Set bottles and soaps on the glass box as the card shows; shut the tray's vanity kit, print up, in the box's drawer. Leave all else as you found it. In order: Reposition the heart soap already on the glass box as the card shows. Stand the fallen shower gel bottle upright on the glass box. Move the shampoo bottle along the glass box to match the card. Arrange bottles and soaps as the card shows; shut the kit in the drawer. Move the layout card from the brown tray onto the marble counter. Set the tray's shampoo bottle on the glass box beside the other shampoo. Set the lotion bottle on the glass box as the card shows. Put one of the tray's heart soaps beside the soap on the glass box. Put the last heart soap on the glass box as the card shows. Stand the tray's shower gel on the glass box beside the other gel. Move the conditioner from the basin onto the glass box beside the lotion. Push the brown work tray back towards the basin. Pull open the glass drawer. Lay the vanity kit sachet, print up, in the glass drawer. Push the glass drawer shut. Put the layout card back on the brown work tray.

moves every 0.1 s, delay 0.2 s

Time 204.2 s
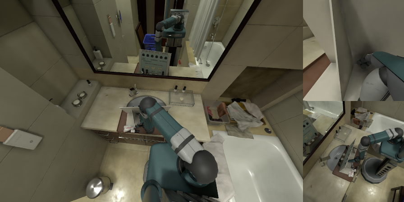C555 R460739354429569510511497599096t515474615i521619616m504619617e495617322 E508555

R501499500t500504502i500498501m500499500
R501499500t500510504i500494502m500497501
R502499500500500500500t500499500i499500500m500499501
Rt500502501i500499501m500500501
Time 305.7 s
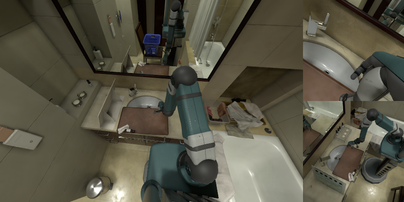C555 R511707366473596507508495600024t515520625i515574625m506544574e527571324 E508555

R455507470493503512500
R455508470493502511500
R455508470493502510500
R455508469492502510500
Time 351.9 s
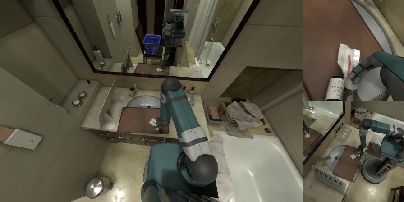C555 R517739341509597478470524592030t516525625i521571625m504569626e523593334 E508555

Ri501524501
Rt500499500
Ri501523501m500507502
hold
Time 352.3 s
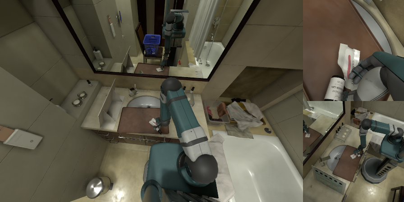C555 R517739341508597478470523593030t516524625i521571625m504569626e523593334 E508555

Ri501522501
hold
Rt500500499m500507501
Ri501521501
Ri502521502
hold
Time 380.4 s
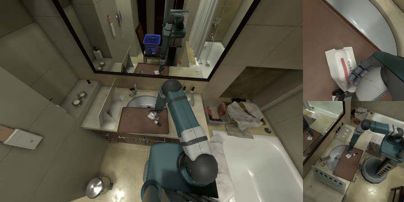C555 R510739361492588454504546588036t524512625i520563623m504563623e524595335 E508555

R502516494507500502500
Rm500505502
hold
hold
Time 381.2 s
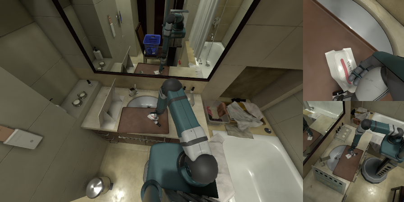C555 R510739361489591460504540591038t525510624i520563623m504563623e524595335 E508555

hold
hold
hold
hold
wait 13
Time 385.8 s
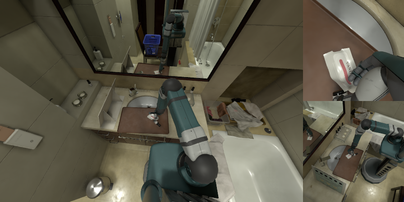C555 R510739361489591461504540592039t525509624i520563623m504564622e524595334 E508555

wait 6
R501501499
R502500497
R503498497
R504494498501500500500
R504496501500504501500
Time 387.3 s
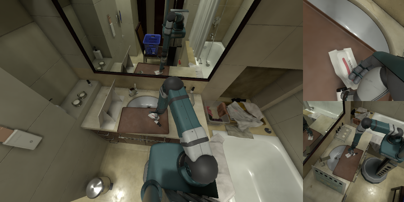C555 R511736359482590460515543589026t516526624i521568625m504568625e525591333 E508555

Rt500505499i500498499m500497499
Ri500498500
Rt500505499i500498500
Rt500506499i500497500m500498500
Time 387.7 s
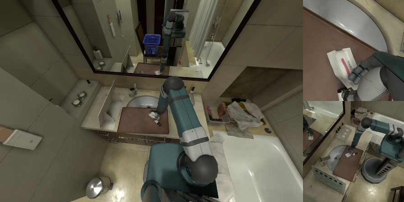C555 R511736360480589459518544588023t516528624i521567624m504567625e526591333 E508555

Rt500508498i500496499m500497499
Rt500504500i500499500m500498500
Ri500499500m500498500
Rt500504499
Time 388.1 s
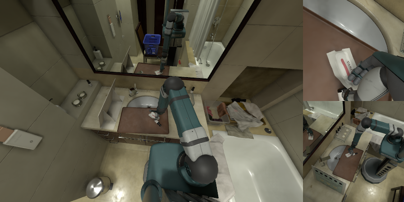C555 R511736360480589459518544588021t516529624i521565625m504566625e526591333 E508555

Rt499499500i500501500m500501500
hold
Ri501501501
hold
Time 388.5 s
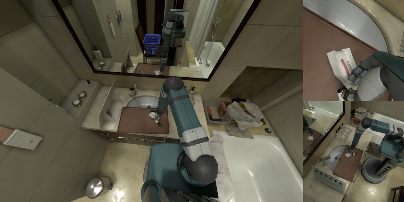C555 R511736360480589459518544588024t516527624i521566625m504567625e526591333 E508555

Rm501499500
Rt499500501
R500501500
Rt499501500i499500499
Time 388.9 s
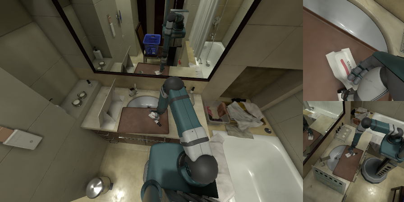C555 R511736360480589460518544588025t515526624i522566626m504567625e526591333 E508555

Rm500498500
hold
Rt499502500
Rt499503500
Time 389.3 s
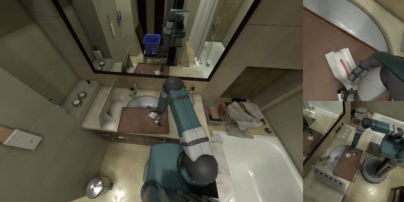C555 R511736360480589459518544588025t515526625i521566625m505566626e526591333 E508555

R500499500
R500496500t499503499
R504495501500504501500m499500499
R510498504499509501500t500501499
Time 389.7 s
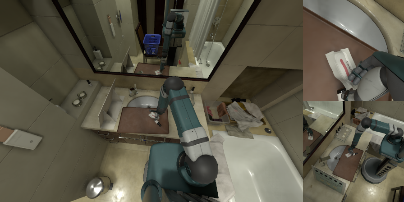C555 R511735360480589459518544588023t515528625i521566625m505566626e526591333 E508555

R511502505499510501500t500499500
R506505503m500501500
R501504501t501498500
R500503500500500500500t501499500
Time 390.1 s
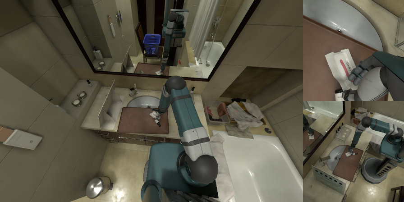C555 R514736361474588461527545585023t514528624i521566625m504566625e528591333 E508555

hold
hold
Rt501503499
Rt501507499i500498500m500499500
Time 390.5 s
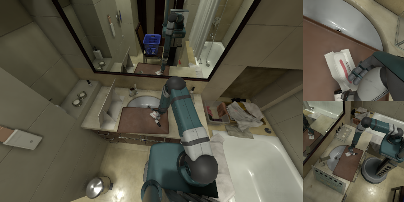C555 R514736361474588461527546585025t515526624i521566625m504566625e528592334 E508555

Rt501511498i500495499m500497499
Rt501512498i500495499
Rt502510498
Rt502506499i500499500m500499500
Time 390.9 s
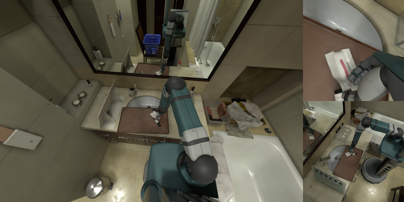C555 R514736361474588461527546585018t514530624i521562624m504564624e528592334 E508555

Rt502504499
Rt502503500i500501501m500500501
Rt502502500
Ri500501500
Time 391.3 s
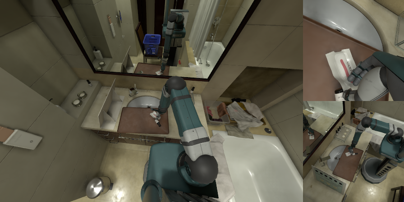C555 R514736361474588461527546585019t514529624i521563625m504564625e528592334 E508555

hold
hold
hold
Rt501502500
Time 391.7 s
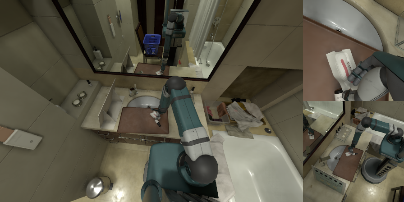C555 R514736361474588461527546585021t514528624i521564625m504564625e528592334 E508555

hold
hold
hold
hold
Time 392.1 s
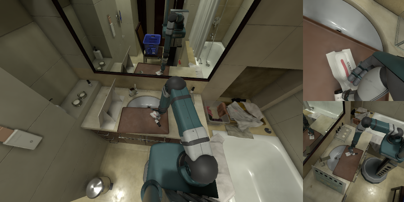C555 R514736361474588461527546585021t514528625i521564625m504564625e528592334 E508555

hold
hold
hold
hold
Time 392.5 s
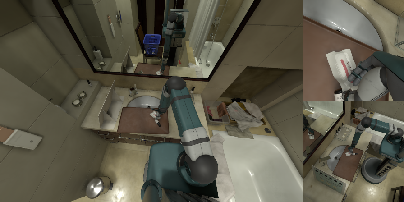C555 R514736361474588461527546585021t514527625i521564625m504564625e528592334 E508555

hold
hold
hold
hold
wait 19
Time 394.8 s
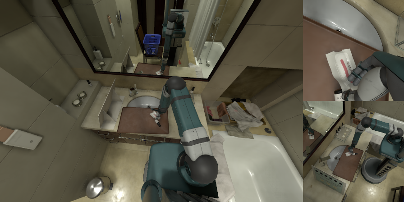C555 R514736361474588461527546585021t514527625i521564625m504564625e528592334 E508555

R501498500
R501495500
R500493500
R500492500t500498500i500503501m500502500
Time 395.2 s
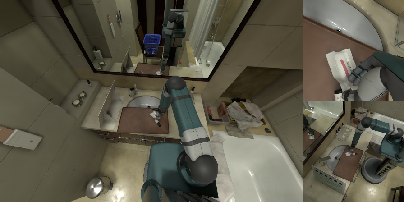C555 R514735361474588461527546585020t515529624i521564625m504564625e528591333 E508555

R500492500
R500492500m500502500
R500492500
R500493500
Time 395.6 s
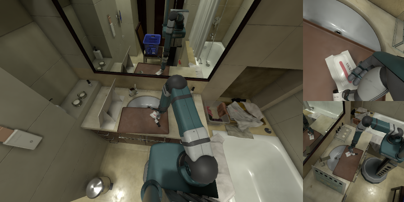C555 R514732361474588461527545585023t515528624i521566626m504566625e528588332 E508555

R501496500
hold
R500500500
hold
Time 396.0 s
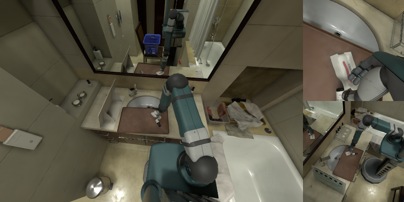C555 R514730361474588461527545585024t515528624i521567626m504566625e529586332 E508555

hold
hold
hold
hold
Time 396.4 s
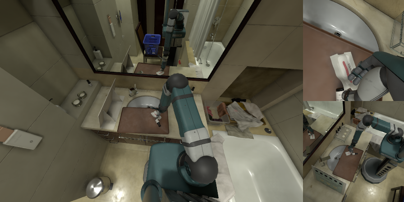C555 R514730361474588461527545585024t515528624i521567626m504566625e529586332 E508555

hold
R504501499502501501500t501497500i500502500m500502500
R508503499504502501500
R510506499506503501500
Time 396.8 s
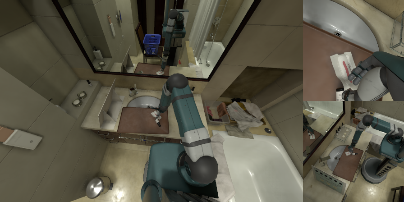C555 R515730361474589462527545585024t515527624i521567626m504567625e529586332 E508555

R509509499506503501500
R506512498
R503512499
R501508500
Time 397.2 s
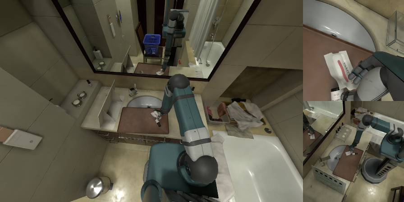C555 R518734361471591469530539587028t515525624i521569626m504568625e531589333 E508555

hold
hold
hold
hold
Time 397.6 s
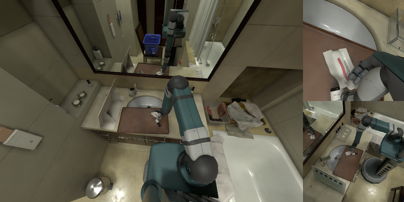C555 R518736361471591469530539587028t515525624i521569626m504568625e531591334 E508555

hold
hold
R500501500t500501500
R500506501500502500500
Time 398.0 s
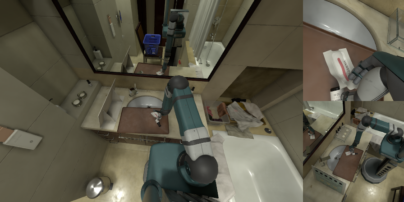C555 R518736361471591469530539587028t515525624i521569626m504568625e531591334 E508555

R500510501499503501500i500499500
R501512499499503501500
R501513498499503501500t500506499
R502512498t498511499
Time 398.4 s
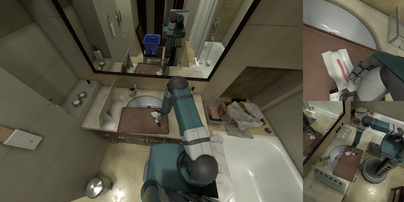C555 R517737362469590469533540585036t517517625i521568626m504568625e531592335 E508555

R504512497501500500500t499514499
R504513497t499516498
Rt499519498
R505514497t499521497
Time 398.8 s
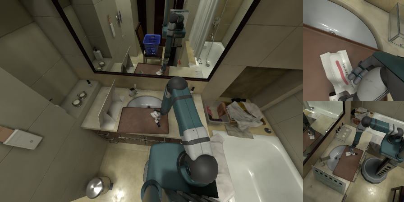C555 R517737363468589468534542584038t516515625i521568626m504568625e530593335 E508555

Rt499523497
Rt500525496
R506514496503501500500t500523496i500502499m500501500
R506514496504505502500t500524496i500502500
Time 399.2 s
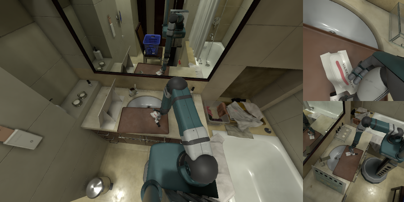C555 R516737363468589468534542584037t514516625i521568626m504568625e530593335 E508555

R506514496505508503500t501523496i500503500m500503500
R506514496505509503500t502524495
R505514495506509503500t504523495i500503500m500503500
R505514495507509504500
